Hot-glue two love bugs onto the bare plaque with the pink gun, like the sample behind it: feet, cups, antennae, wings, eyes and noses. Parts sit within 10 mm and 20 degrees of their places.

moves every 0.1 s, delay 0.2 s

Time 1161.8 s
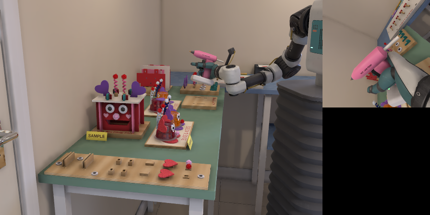C516 R542561671410483540534529589026t511496623i520538612m505536605r492523573l484527588e648562655

R499459507478512533500
R494461506478510532500
R486462506478508533500
R473465506477504532500
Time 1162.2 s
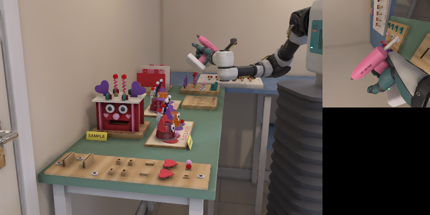C516 R543543676433462564524570567026t511496623i520538612m505536605r492523573l484527588e634561657

R461469506476500533500
R449475503475495531500
R442482499474491530500
R438488493473489529500
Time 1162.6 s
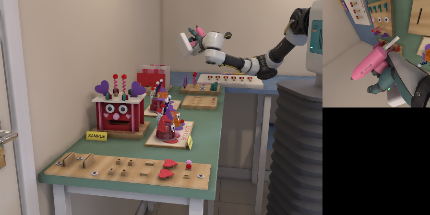C516 R530532679452460578490591540026t511496623i520538612m505536605r492523573l484527588e617564650

R439492488472489528500
R440496481470490527500
R442497476469491525500
R444499471467492523500
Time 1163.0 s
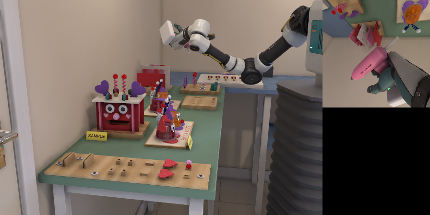C516 R510529677455471584457590508026t511496623i520538612m505536605r492523573l484527588e603566640

R447500467466493521500
R450503463464495519500
R452505460462497516500
R455508457461499513500
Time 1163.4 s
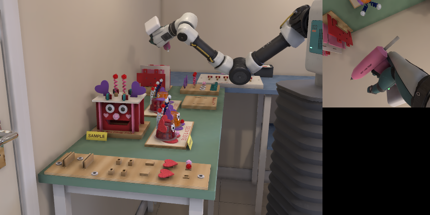C516 R489531666453495588434568469026t511496623i520538612m505536605r492523573l484527588e587564627

R458513457461501509500
R463523458461505504500
R468533462461508499500
R478547471465513493500
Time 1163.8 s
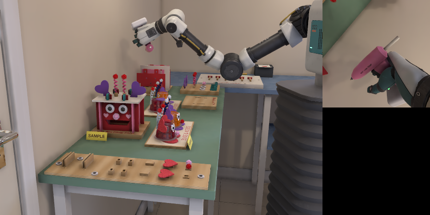C516 R470538649452536580424530442026t511496623i520538612m505536605r492523573l484527588e573555612

R489556482470516488500
R501563493477518484500
R511562502483519483500
R519560508489518482500
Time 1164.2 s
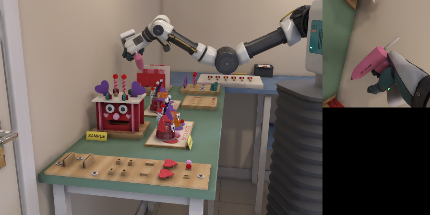C516 R464556641471568567417517447026t511496623i520538612m505536605r492523573l484527588e568549606

R523553510493516483500
R522541509496513486500
R517527506498509490500
R510512503499505495500
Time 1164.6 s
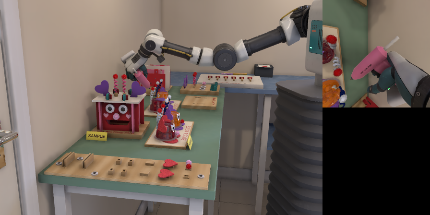C516 R472580643503580559412530463026t511496623i520538612m505536605r492523573l484527588e566545605

hold
hold
hold
hold
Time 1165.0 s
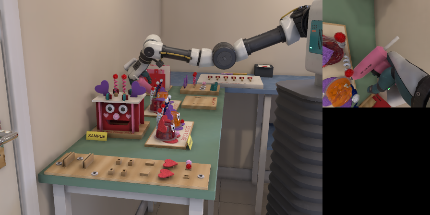C516 R475586645512581558412535469026t511496623i520538612m505536605r492523573l484527588e565544605

hold
R503496499
R504495499
hold
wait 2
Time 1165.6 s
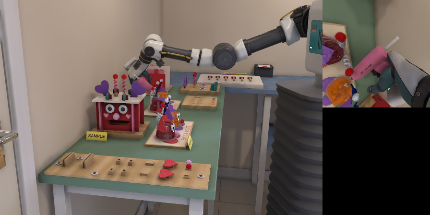C516 R475585645512581558412535468026t511496623i520538612m505536605r492523573l484527588e565545605

Rt503524501i500497495m501498494l505499496
Rl506499495
Ri500497495m500498494l506498494
Ri500498495m500499496l506498494
Ri500498495
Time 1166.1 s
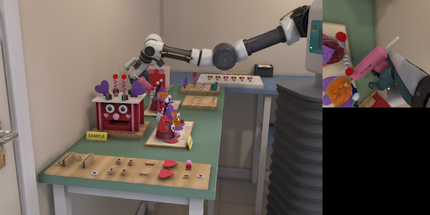C516 R475585645512581558412535469004t514516625i520535607m506535599r492523573l484527587e565545605

Rt500501500i500498495
Rt499502500i500499495l506499495
hold
hold
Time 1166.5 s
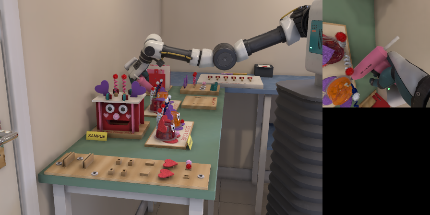C516 R475585645512581558412535469000t515519624i520533601m506534597r492523573l484526587e565545605

R503503503500499500500i500499497m500500499
R505509506
R506512509499499500500i500499495m500500498
R506510507i499498494
